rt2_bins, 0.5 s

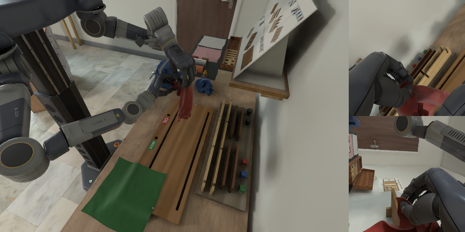R 510 97 264, 66 67 -34, -49 73 47, 0, tips 16 44 121, 20 58 124, 4 59 124, -13 56 122, -27 58 109. L 559 53 323, 16 -8 -98, -89 41 -18, 0, tips 15 -46 121, 21 -59 124, 4 -60 124, -13 -57 121, -27 -59 109. Base. Camera 715 -454 720, -23 64 -74, 94 35 1

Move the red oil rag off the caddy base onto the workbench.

0 128 128 128 128 128 128 255 128 130 128 128 127 128 128 127 128 128 127 128 127 126 128 128 128 128 128 128 128 213 127 148 134 128 119 131 128 126 129 128 124 128 128 123 128 128 128 128
